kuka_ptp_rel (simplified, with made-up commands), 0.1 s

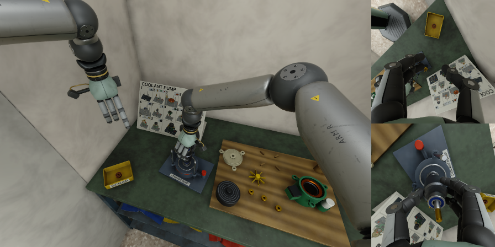R joints 97 4 -126 74 -55 19 33, 575 -19 989, -4 6 -100, -65 76 7, 42, tips 0 -26 144, 23 22 146, 0 34 147, -23 24 146. L joints 126 31 -126 88 -75 30 -10, 587 251 1224, 0 0 -100, 87 49 0, 35, tips 0 27 145, 23 -26 146, 0 -26 146, -23 -103 129. Torso joints 892. Base. Head -1 45. Camera 136 0 1621, 70 -1 -71, -2 -100 0

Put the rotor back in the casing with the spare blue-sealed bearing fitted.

R: PTP_REL {A1 -0.24, A2 -0.06, A3 -0.07, A4 -0.18, A5 0.11, A6 -0.11, A7 -0.07}
R: GRIP(27.6)
